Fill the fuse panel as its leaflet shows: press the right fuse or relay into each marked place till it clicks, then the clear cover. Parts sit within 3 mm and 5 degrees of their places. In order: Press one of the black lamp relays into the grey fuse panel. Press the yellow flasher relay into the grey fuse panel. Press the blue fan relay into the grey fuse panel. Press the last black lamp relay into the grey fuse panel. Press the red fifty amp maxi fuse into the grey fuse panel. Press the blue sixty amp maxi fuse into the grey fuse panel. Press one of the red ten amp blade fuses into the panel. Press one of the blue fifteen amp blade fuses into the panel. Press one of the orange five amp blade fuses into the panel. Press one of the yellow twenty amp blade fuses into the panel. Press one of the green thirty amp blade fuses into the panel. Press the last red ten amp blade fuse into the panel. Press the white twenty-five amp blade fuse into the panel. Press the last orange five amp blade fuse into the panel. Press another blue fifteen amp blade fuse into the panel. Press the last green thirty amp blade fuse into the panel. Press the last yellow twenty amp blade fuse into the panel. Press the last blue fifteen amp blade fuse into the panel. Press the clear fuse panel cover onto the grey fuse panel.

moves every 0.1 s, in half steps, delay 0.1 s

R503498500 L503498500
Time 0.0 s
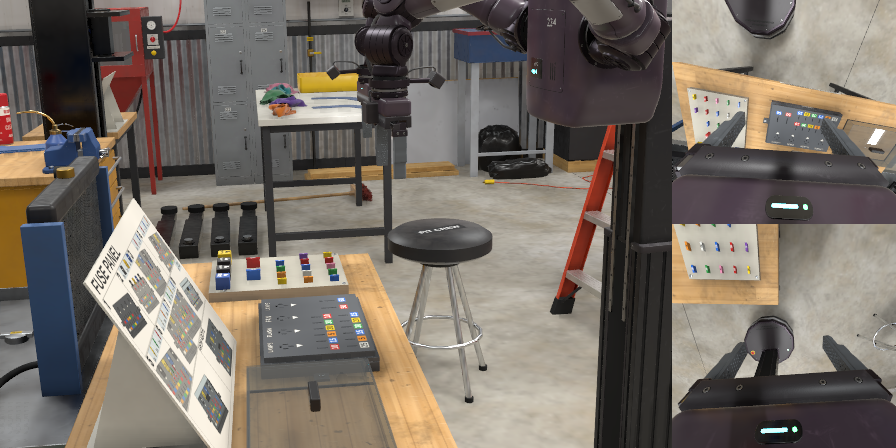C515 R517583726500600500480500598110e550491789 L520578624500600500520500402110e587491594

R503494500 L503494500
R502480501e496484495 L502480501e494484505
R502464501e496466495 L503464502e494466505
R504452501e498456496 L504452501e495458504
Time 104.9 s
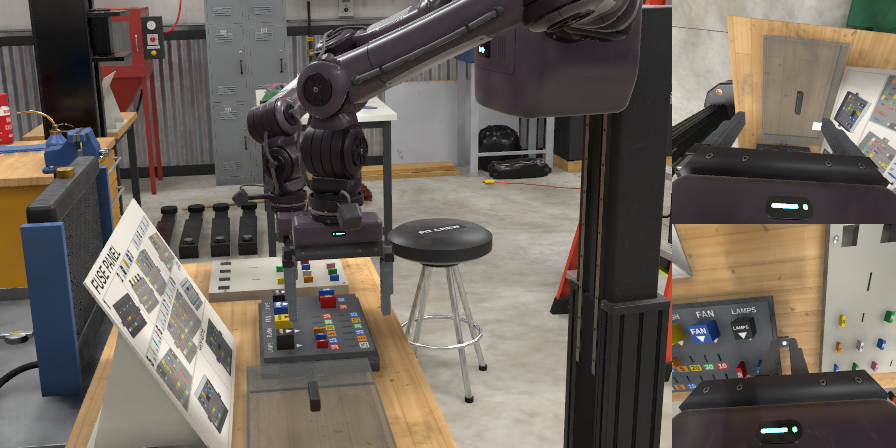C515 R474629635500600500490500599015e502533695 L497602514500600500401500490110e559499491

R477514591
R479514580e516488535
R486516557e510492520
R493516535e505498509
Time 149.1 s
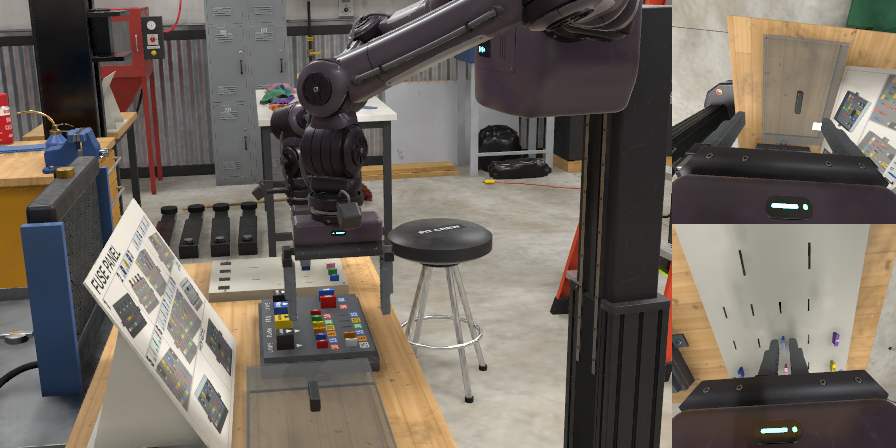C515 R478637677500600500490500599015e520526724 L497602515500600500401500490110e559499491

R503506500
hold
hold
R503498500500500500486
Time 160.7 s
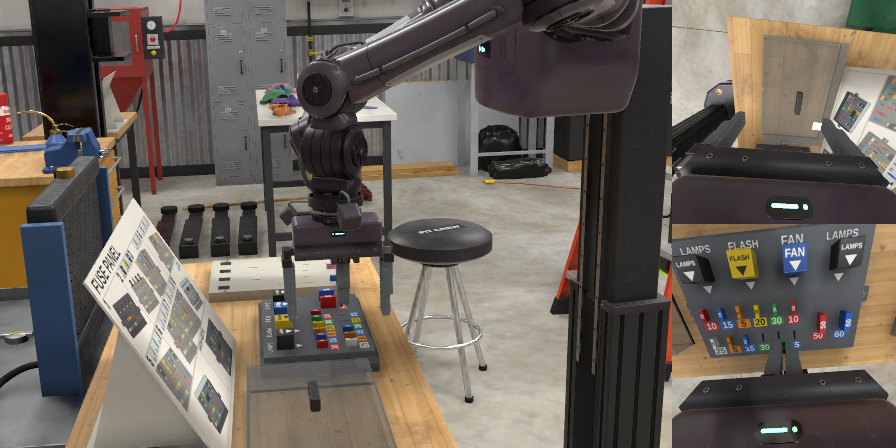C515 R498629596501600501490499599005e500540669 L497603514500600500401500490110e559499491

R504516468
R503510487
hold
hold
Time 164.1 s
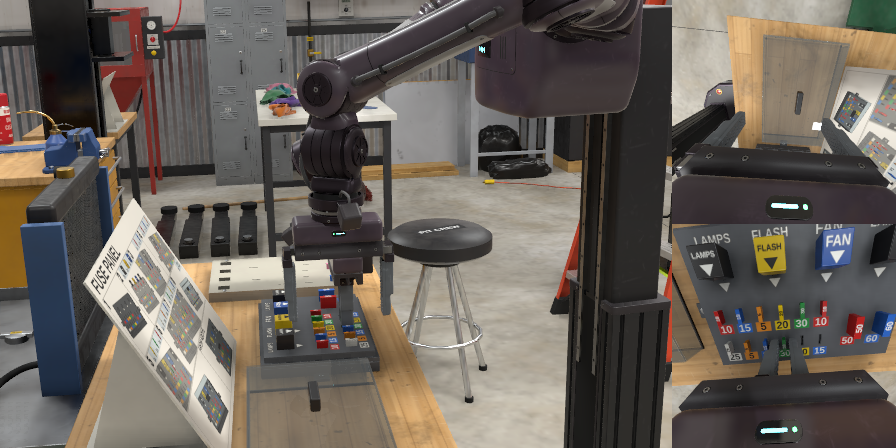C515 R499634589500600500490500599015e502543660 L497602514500600500401500490110e559499491

R496474558
R493482588e490486581
R492490605e495484595
R493496611e504484599
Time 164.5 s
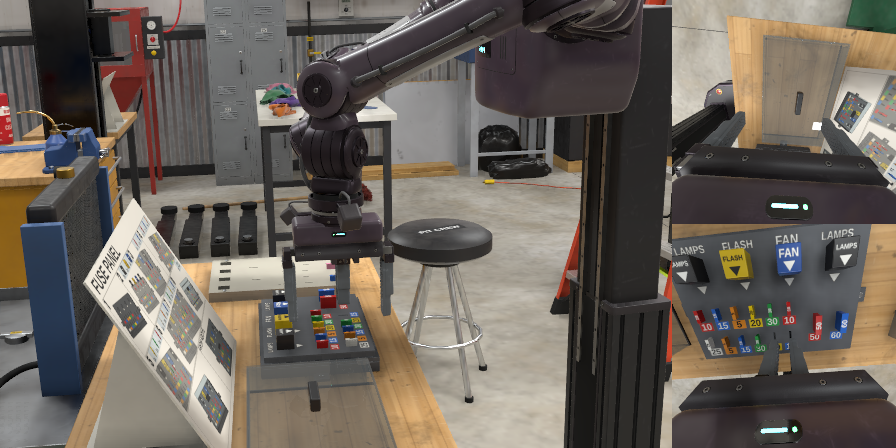C515 R498629603500600500490500599015e500541671 L497603514500600500401500490110e559499491

R491498609500500500500e514484599
R492500608e521480594
R492502608
R492502608
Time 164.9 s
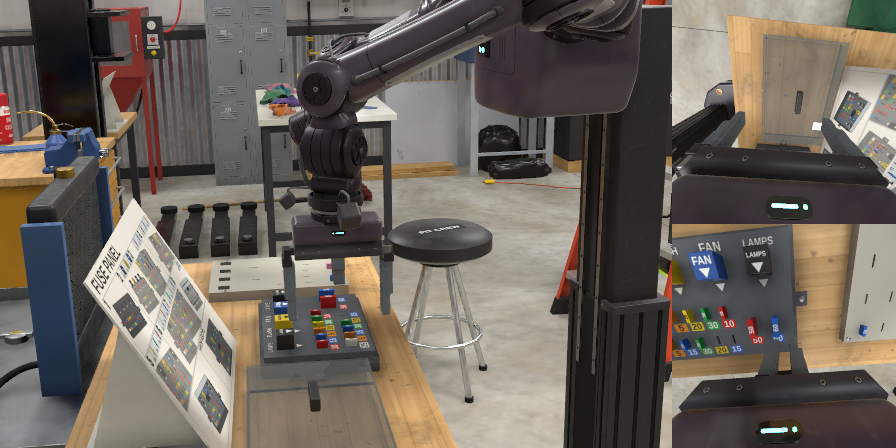C515 R496629628500600500490500599015e503537694 L497602514500600500401500490110e559499491

R491504609
R490504611
R491504609
R492504608
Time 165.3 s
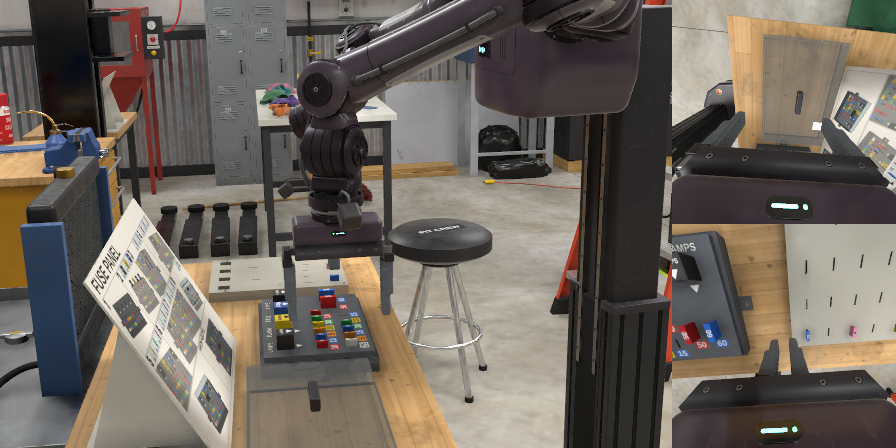C515 R493630652500600500490500599015e513531714 L497602514500600500401500490110e559499491

R491504609e547462557
R491504609
R491504607
R492504605
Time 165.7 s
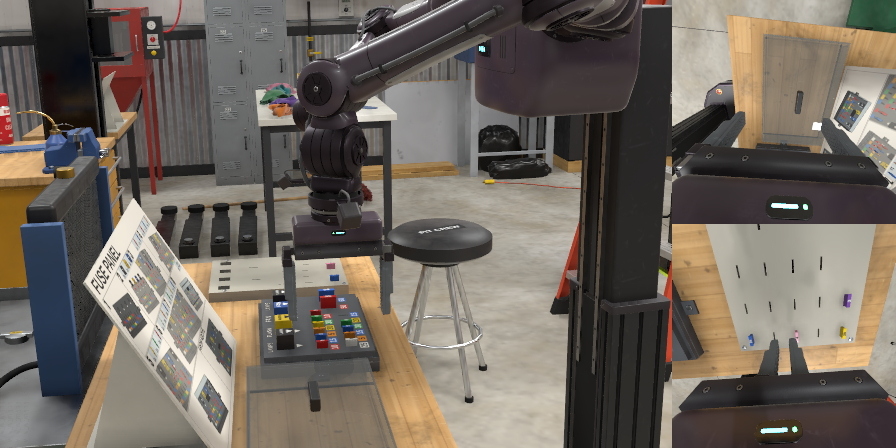C515 R491631676500600500490500599015e524523728 L497602515500600500401500490110e559499491

R493504598
R494510579
R497514553
R499512527
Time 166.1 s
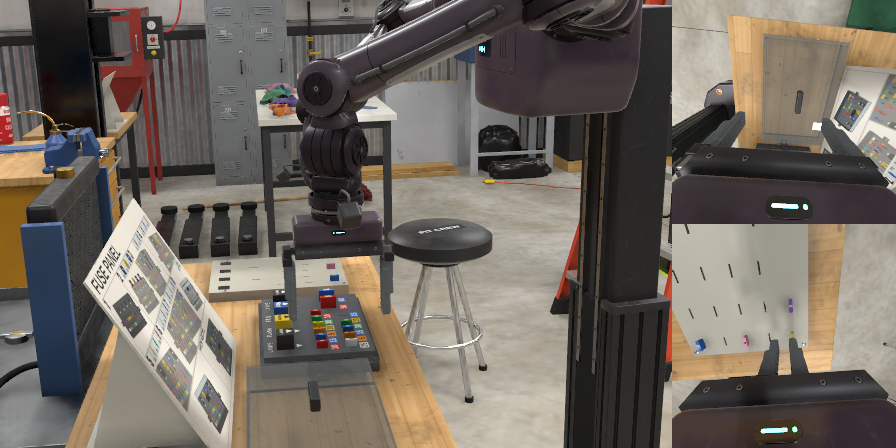C515 R490633696500600500490500599015e534518735 L497602515500600500401500490110e559499491

R501506508
hold
R503498500
hold
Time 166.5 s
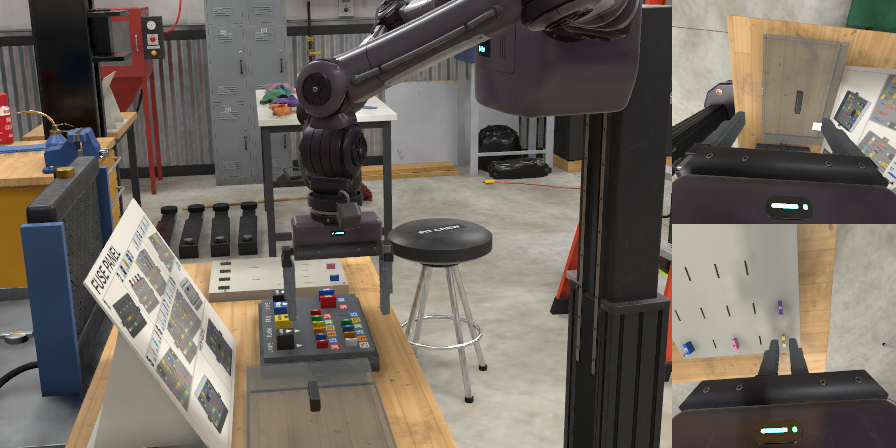C515 R489635698500600500490500599015e534518735 L497602515500600500401500490110e559499491

hold
hold
R501498498
R502498497
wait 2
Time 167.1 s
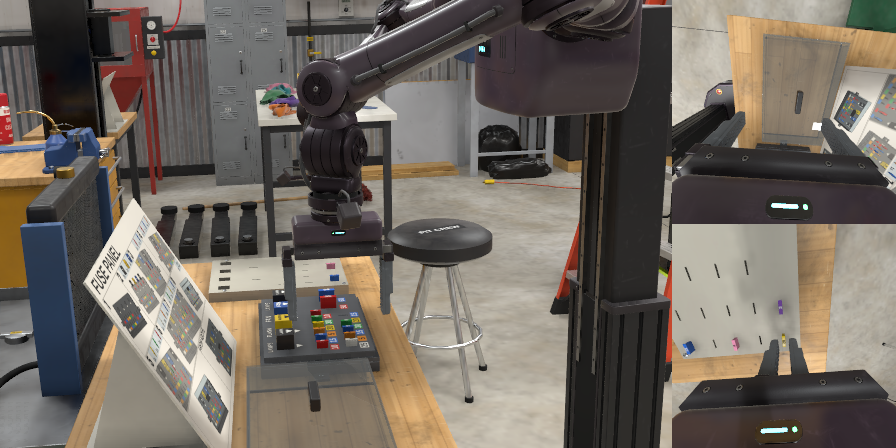C515 R489634698500600500490500599015e534518735 L497602515500600500401500490110e559499491

hold
R501510498
R501520498
R503522500
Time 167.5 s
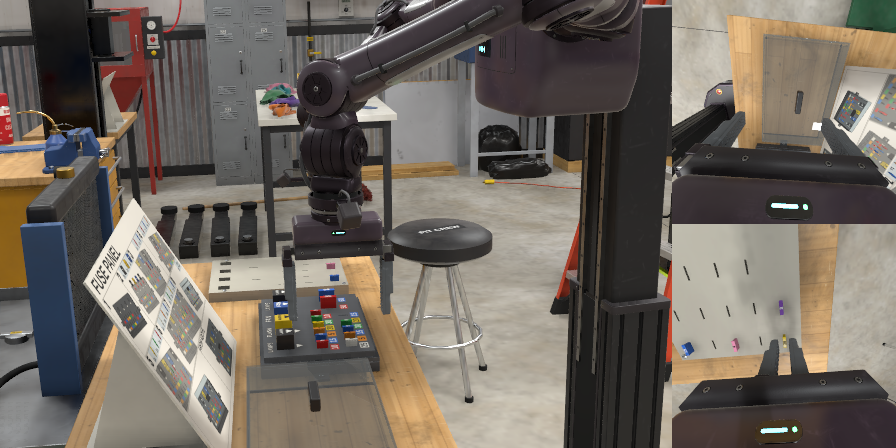C515 R489636698500600500490500599015e534518735 L497602515500600500401500490110e559499491

R503518500
hold
hold
R503498500500500500486
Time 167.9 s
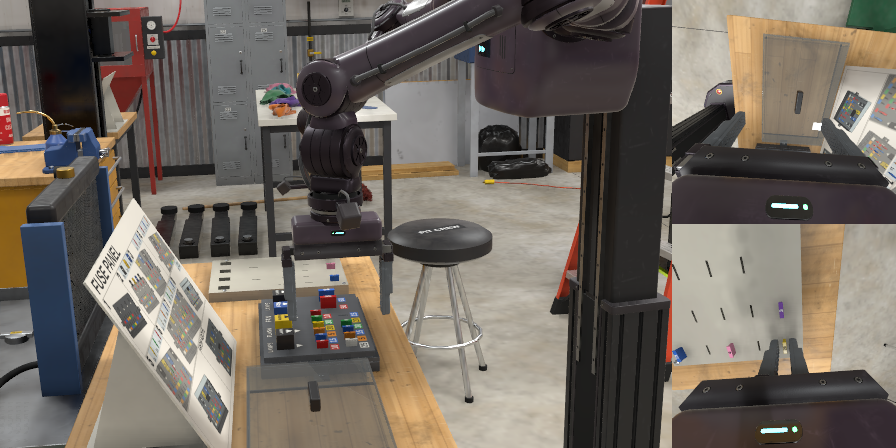C515 R489639698500600500490500599015e533520734 L497602515500600500401500490110e559499491

hold
hold
hold
hold
hold
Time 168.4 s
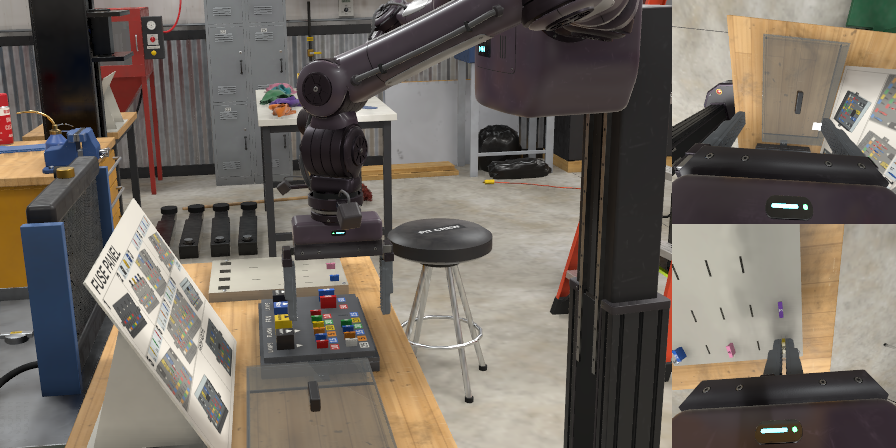C515 R490639698500600500490500599005e533520734 L497602515500600500401500490110e559499491

R501496498
R501484498
R502470494
R507468465
R510476435
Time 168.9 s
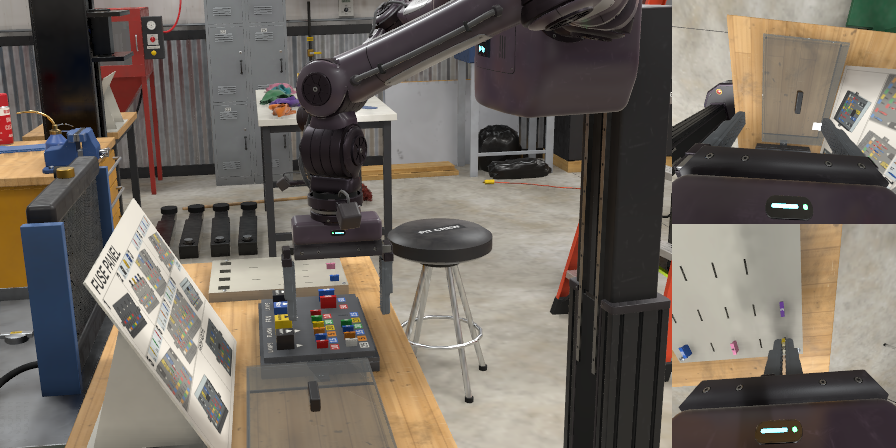C515 R489636697500600500490500599005e533519735 L497602515500600500401500490110e559499491

R510484412e461516475
R509486401
R511488397
R514490397
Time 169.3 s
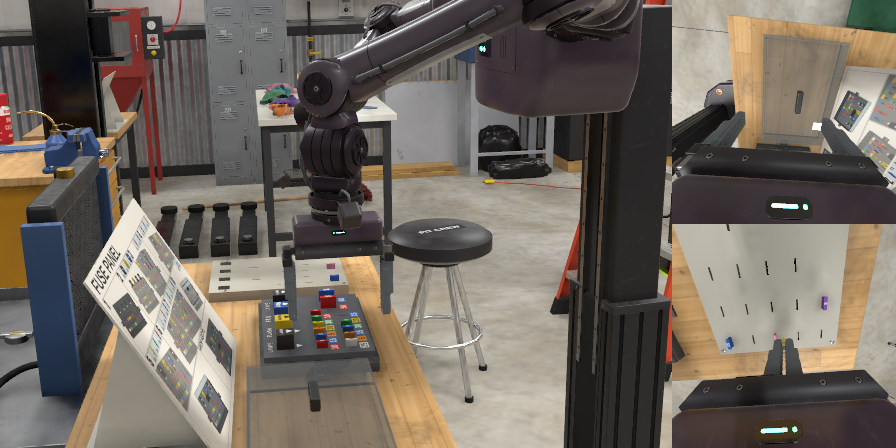C515 R491632679500600500490500599005e527522730 L497602515500600500401500490110e559499491

R513490399
R513488399e444528439
R511488397e444526432
R511488397e449528425
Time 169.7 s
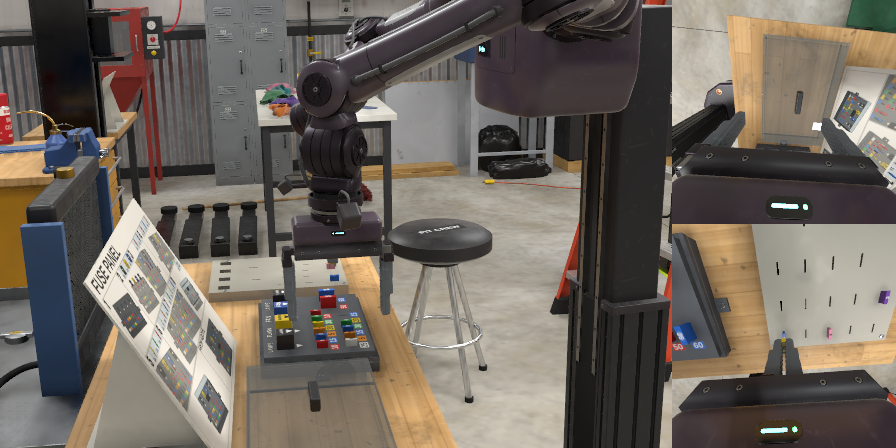C515 R493630656500600500490500599005e516528719 L497602515500600500401500490110e559499491

R511490397e452526418
R511490397
R511490400
R511492400
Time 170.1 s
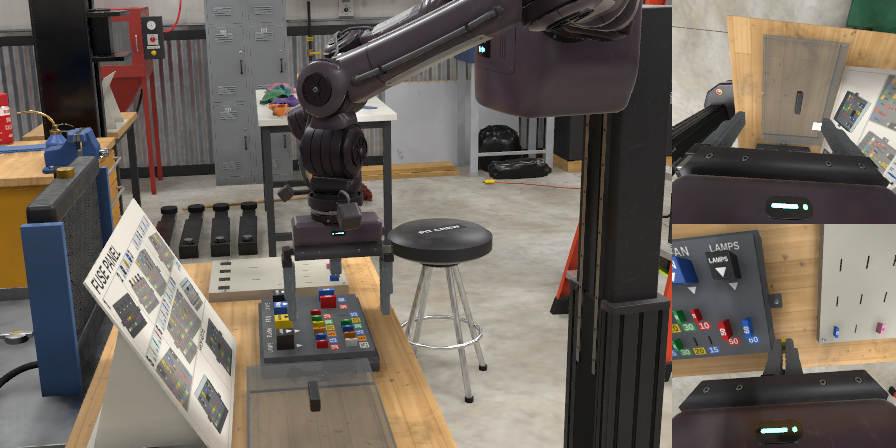C515 R495628633500600500490500599005e505534702 L497602514500600500401500490110e559499491

R511498400
R511504400
R511510407e489512406
R510516419499500502500e496508416
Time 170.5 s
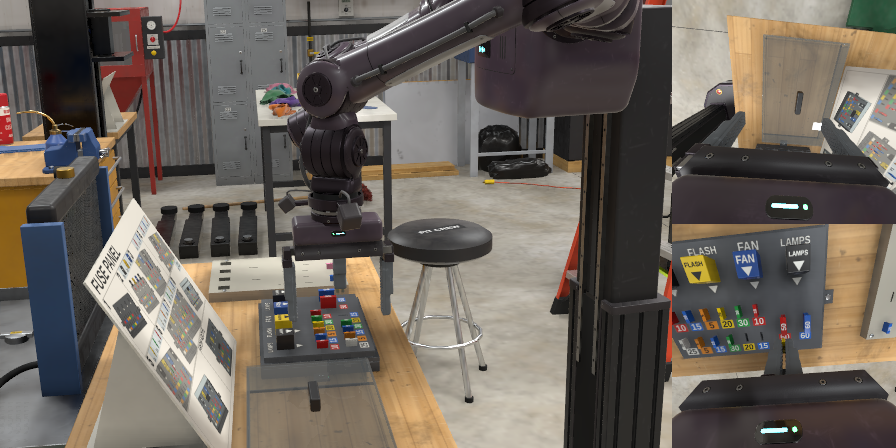C515 R497627610501600501490500599005e500539680 L497602514500600500401500490110e559499491

R507520445
R505520471
R505512491
hold
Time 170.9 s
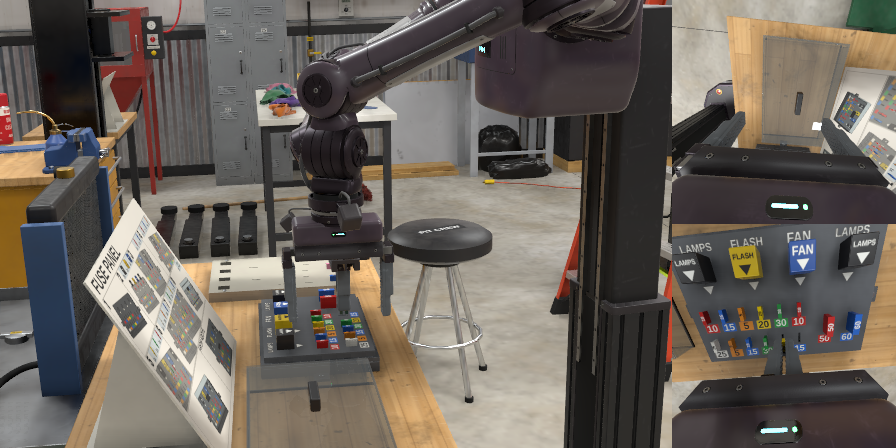C515 R498632596500600501490499599005e500541667 L497603514500600500401500490110e559499491

hold
R500500503
hold
hold
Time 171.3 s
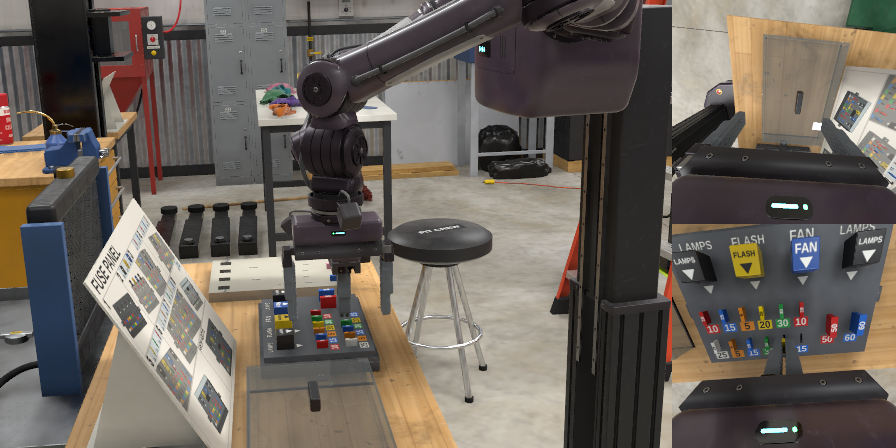C515 R498632596500600500490500599005e501542666 L497602514500600500401500490110e559499491

R502502504
R502508504
R502512504
R502514504
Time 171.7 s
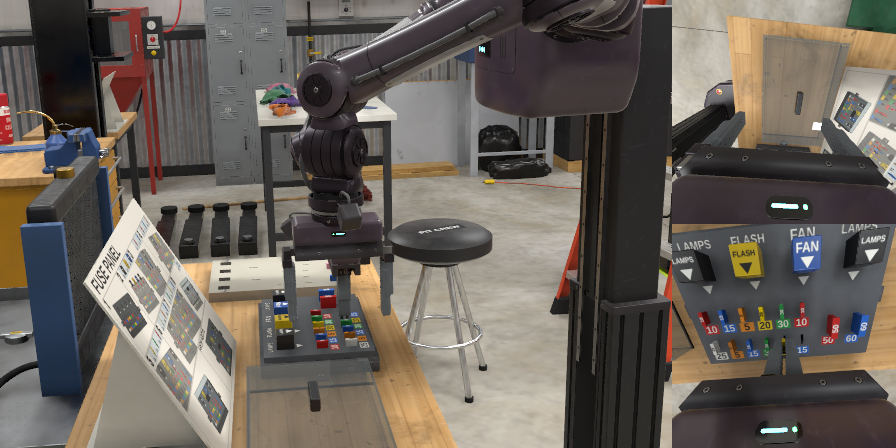C515 R498634596500600500490500599005e501542666 L497603514500600500401500490110e559499491

R502516501
R502518501
R502516501
R502508501
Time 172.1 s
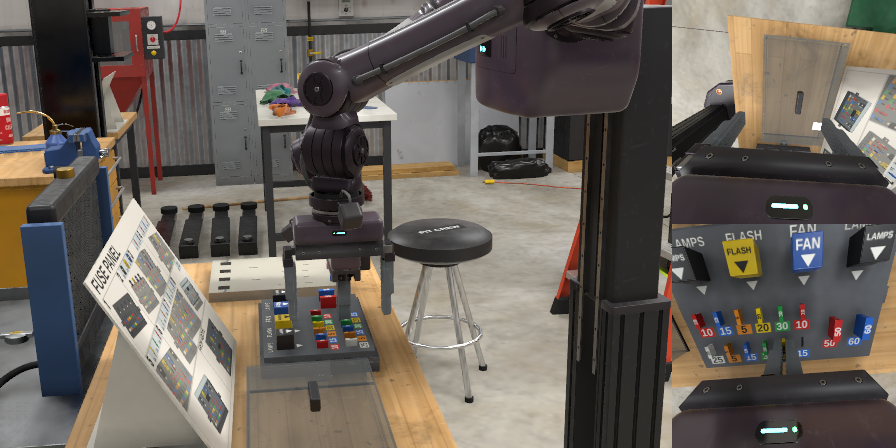C515 R498636596500600500490500599005e501543666 L497602514500600500401500490110e559499491

R502504501
R502498501
hold
hold
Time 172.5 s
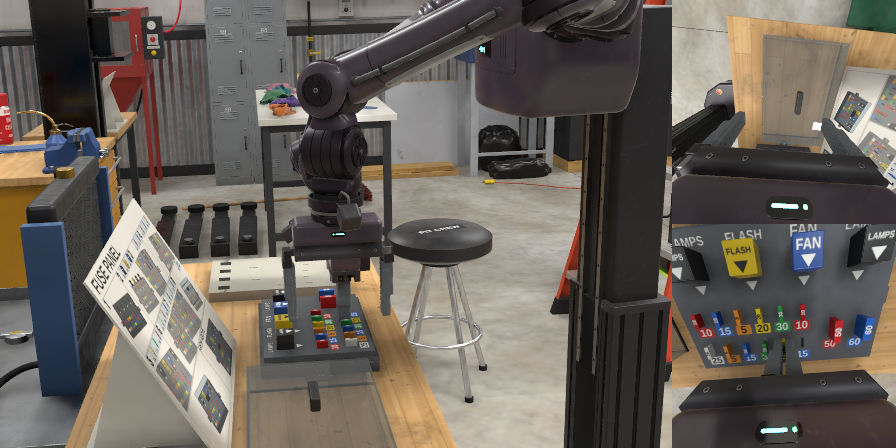C515 R498636596500600500490500599005e501543666 L497603514500600500401500490110e559499491

hold
R502498501500500500510
hold
hold
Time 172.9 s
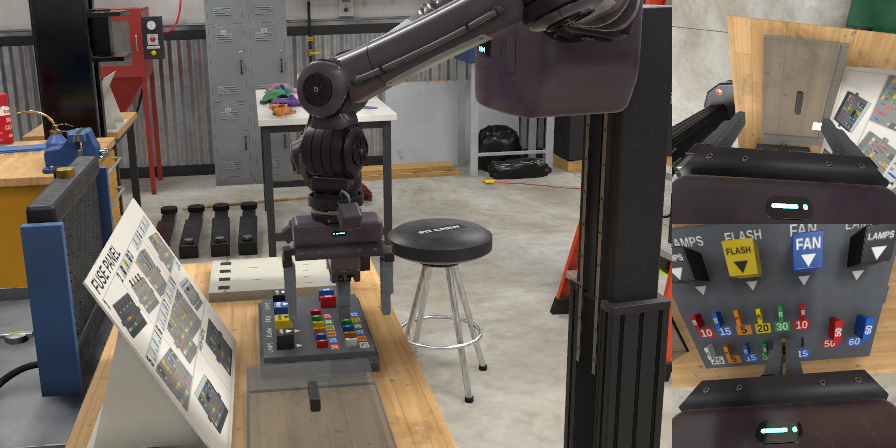C515 R498636596500600501490499599005e501543666 L497602514500600500401500490110e559499491

hold
R503498502
hold
R503490502
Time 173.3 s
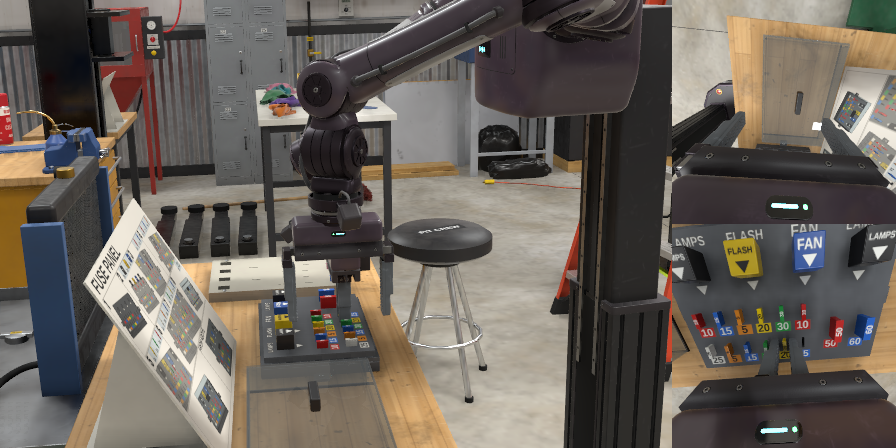C515 R498636596500600501490499599015e501543666 L497603514500600500401500490110e559499491

R503476502
R499468517
R497472543
R495482569
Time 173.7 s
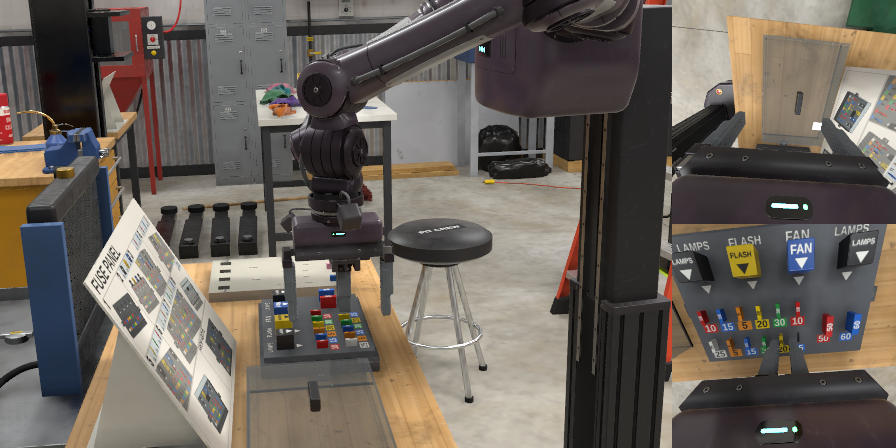C515 R498631598500600500490500599015e500542668 L497603514500600500401500490110e559499491

R494490589e499484583
R494496599e506482590
R495500602e515482592
R494502599e523484588
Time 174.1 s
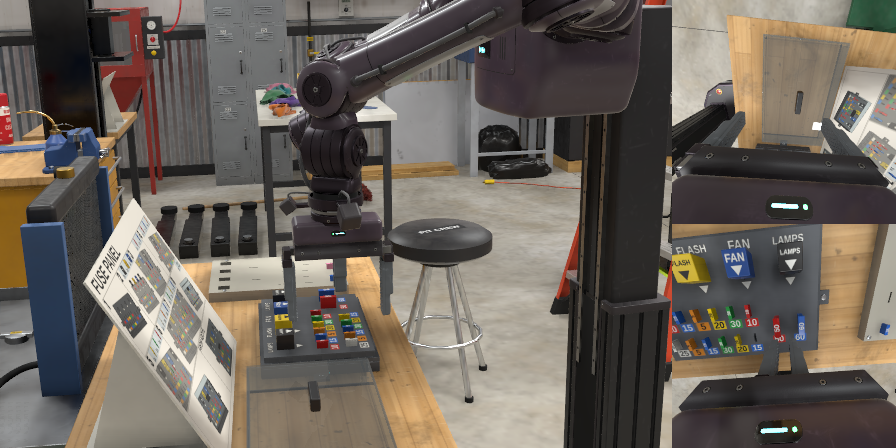C515 R496629618500600500490500599015e501538686 L497602515500600500401500490110e559499491

R494504599500500500500e528480585
R494506599e532476583
R493508601e536476578
R494510596e539478571
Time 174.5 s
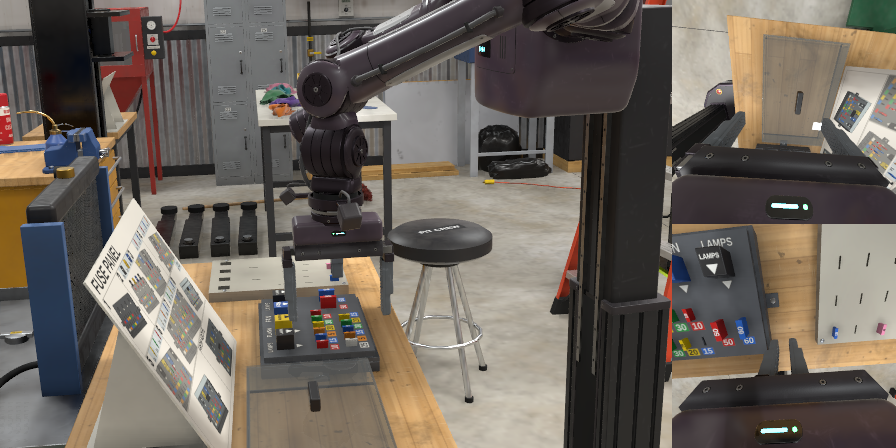C515 R495630640500600500490500599015e507534705 L497603514500600500401500490110e559499491

R494510586e537480557
R496512568e528484539
R499516544
R500514523
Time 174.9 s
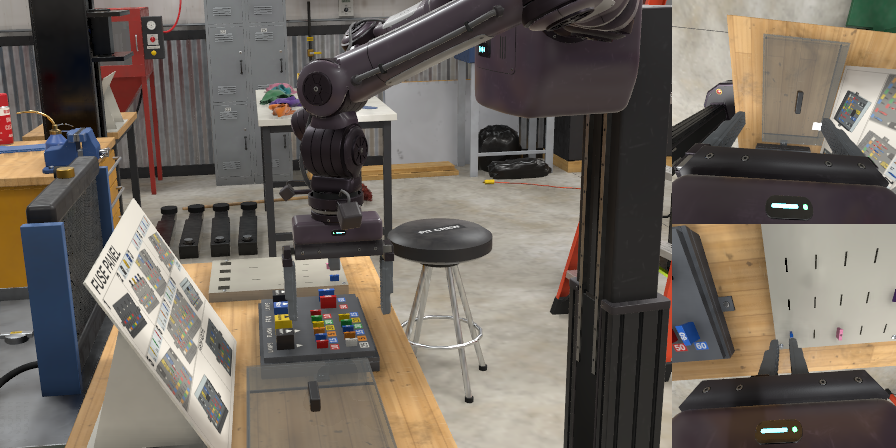C515 R494633657500600500490500599015e516529719 L497602515500600500401500490110e559499491

R501506508
hold
hold
hold
R502510501
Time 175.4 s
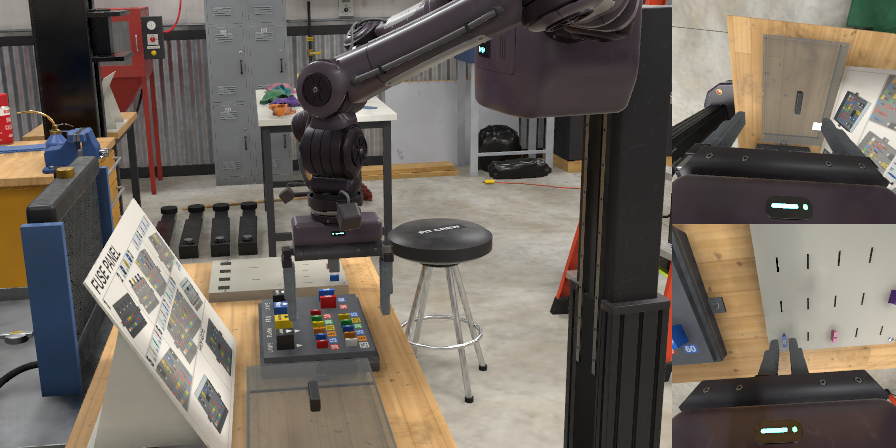C515 R493634659500600500490500599015e517529720 L497602514500600500401500490110e559499491

R503520502
R503522502
R502518501
hold
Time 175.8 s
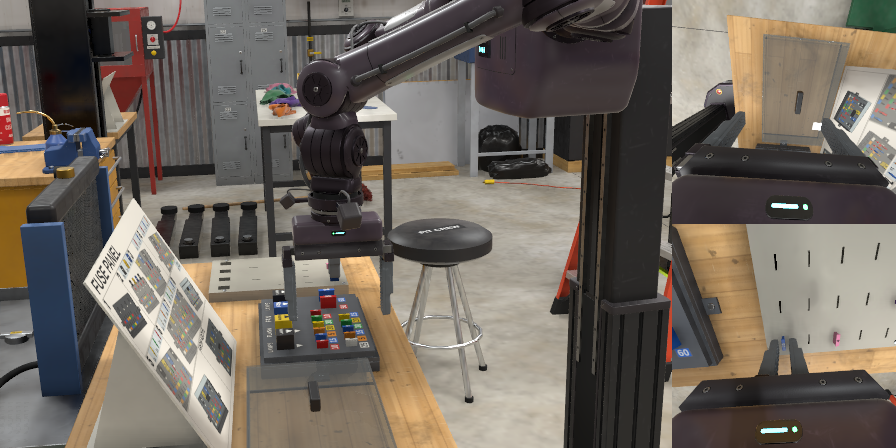C515 R494638659500600500490500599015e517531719 L497602515500600500401500490110e559499491

R503502500
R503500500500500500486
hold
R502498501
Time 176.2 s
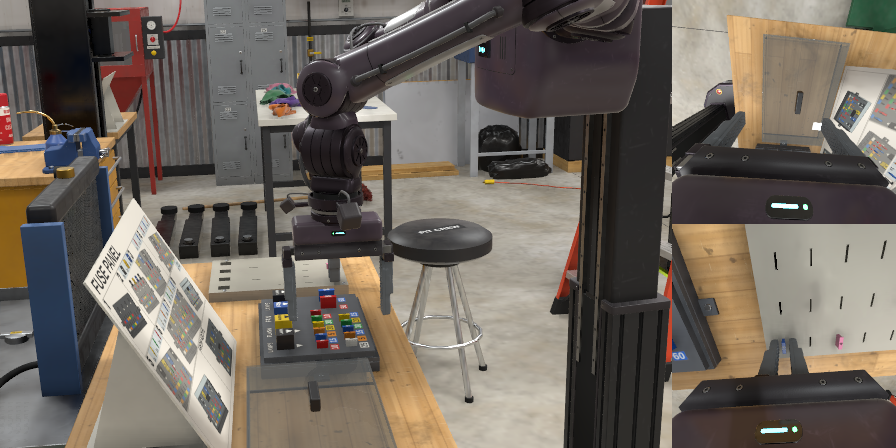C515 R494640659500600500490500599015e517531719 L497602515500600500401500490110e559499491

hold
hold
hold
R502496501
R502482501
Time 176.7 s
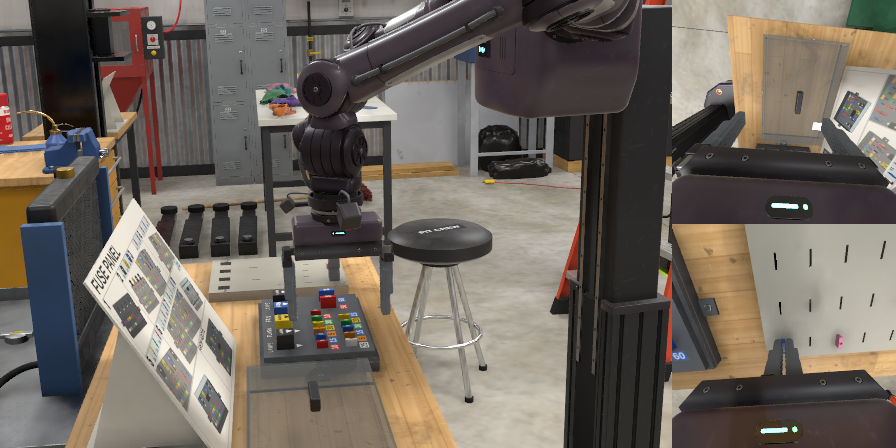C515 R493639659500600500490500599005e517531719 L497602515500600500401500490110e559499491

R502466494
R505464464
R508468431
R508472408e452516435
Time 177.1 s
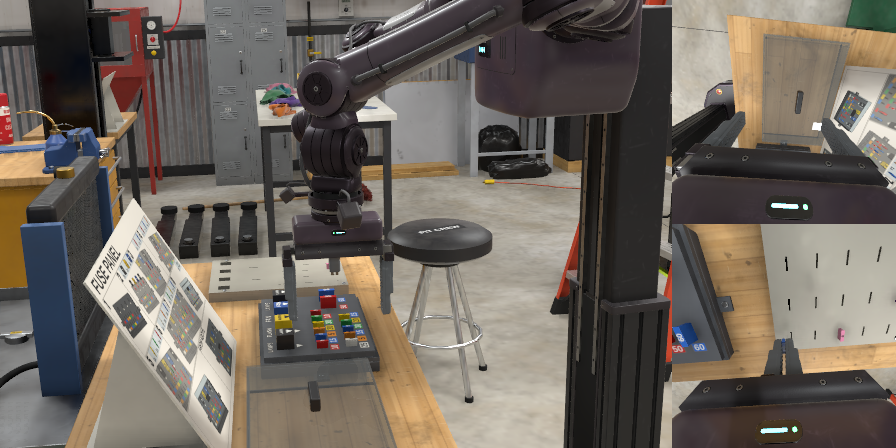C515 R494633654500600500490500599005e516530718 L497602515500600500401500490110e559499491

R510476396e449516422
R511478395
R510480396
R511486397
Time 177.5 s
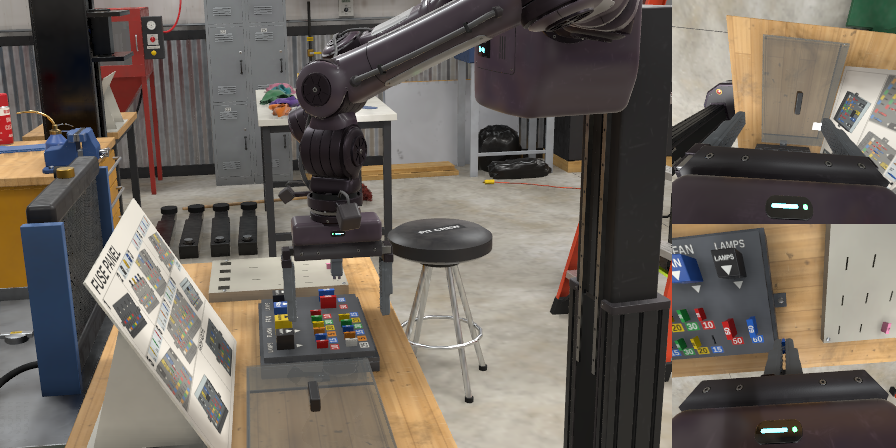C515 R495628631500600500490500599005e506534702 L497603514500600500401500490110e559499491

R513494399
R511506405
R508516418e490512414
R506524446
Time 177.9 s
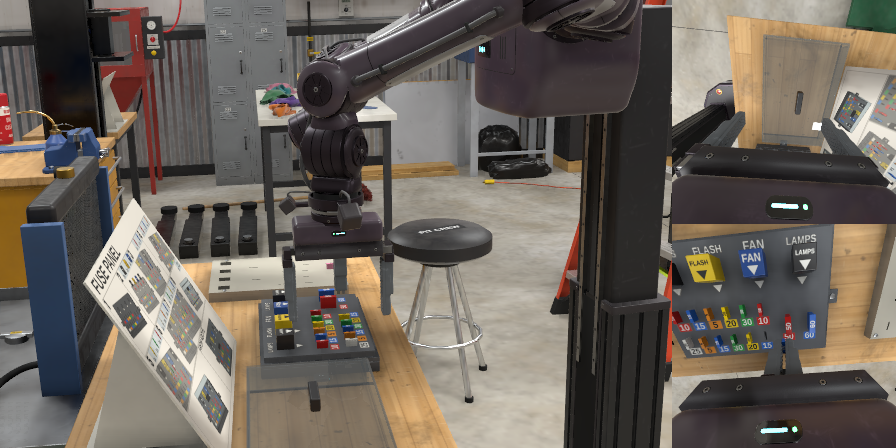C515 R497628608501600501490499599005e500539681 L497602514500600500401500490110e559499491

R502526474
R502516494
hold
R502500504
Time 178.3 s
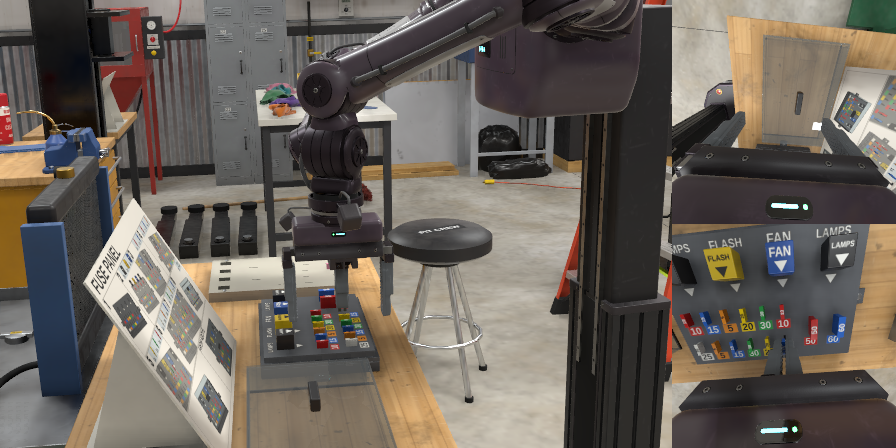C515 R497632603500600500490500599005e500541673 L497603514500600500401500490110e559499491

hold
hold
R503502502
R503508502
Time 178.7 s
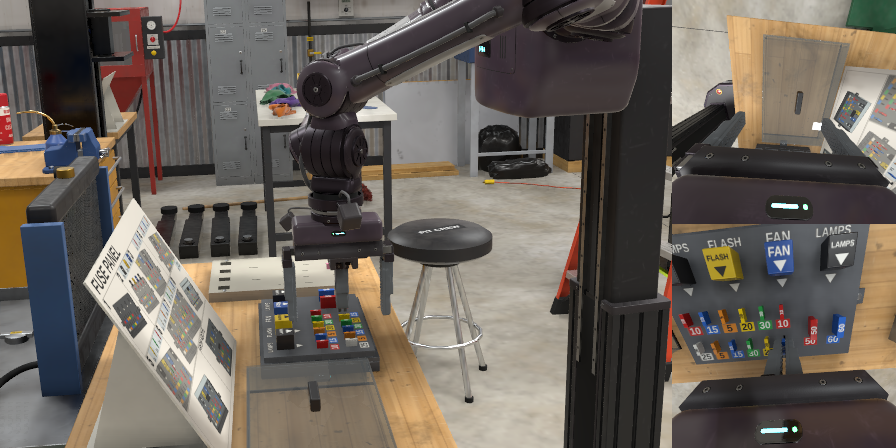C515 R497633603500600500490500599005e500541673 L497603514500600500401500490110e559499491

R502512504
R502514504
R502516501
R502518501
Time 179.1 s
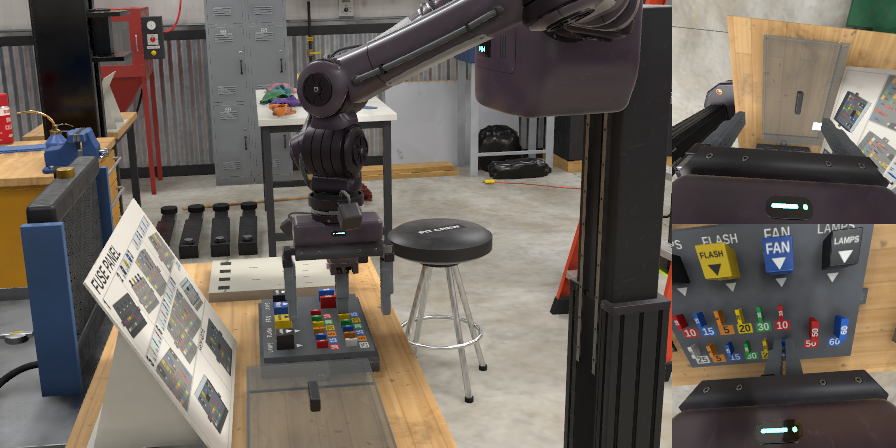C515 R498635603500600500490500599005e501542673 L497602514500600500401500490110e559498491

hold
hold
R503502502
R503498502
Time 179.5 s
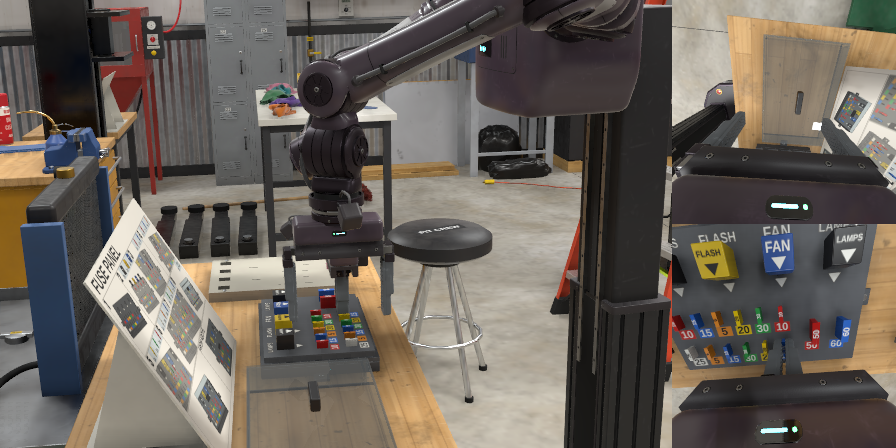C515 R497636603500600501490499599005e501543672 L497603514500600500401500490110e559499491

hold
hold
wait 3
R505498504
hold
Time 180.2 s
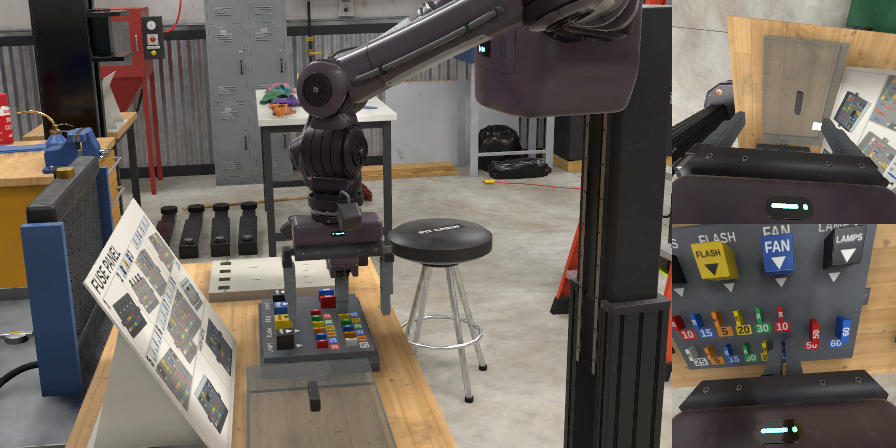C515 R497636603500600500490500599005e501543673 L497602514500600500401500490110e559499491

hold
R505498504500500500510
hold
hold
hold
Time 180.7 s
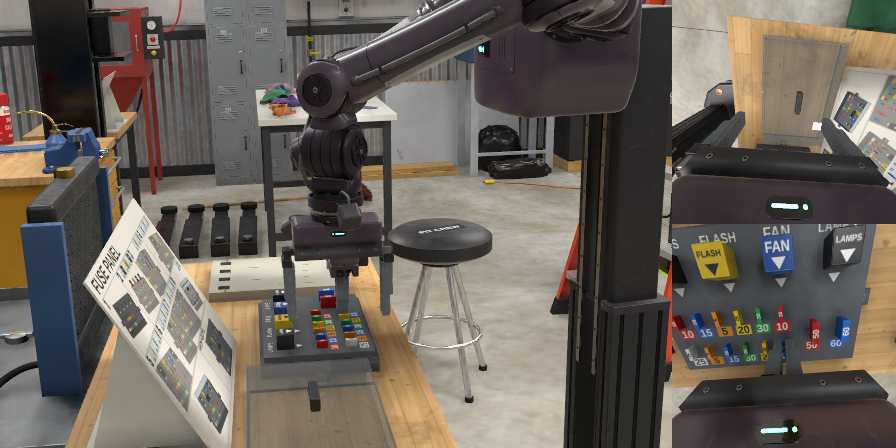C515 R498636603500600500490500599005e501543673 L497603514500600500401500490110e559499491

hold
R500498503
R499496502 L500500503500500500460
R500480503 L498504503500500500460
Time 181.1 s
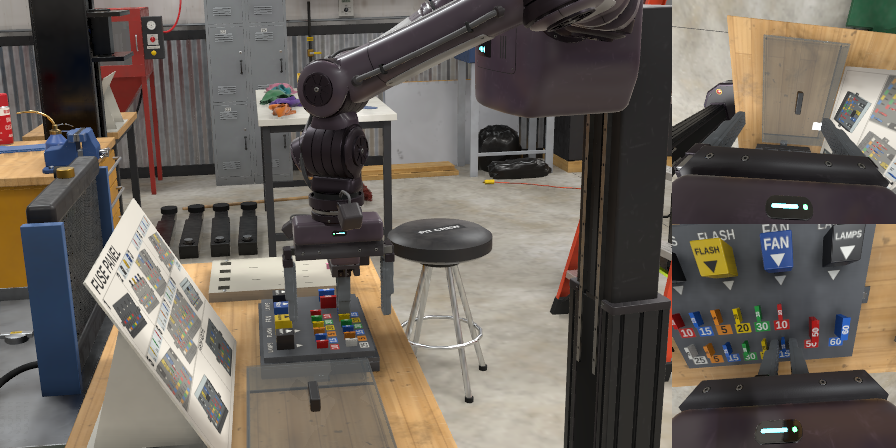C515 R498636603500600500490500599015e501543673 L497602514500600500401500490110e559499491

R501466506 L495510504500500500460
R498466522 L494514505
R494472544 L491518505499500502460
R490476565 L488522506499500502460
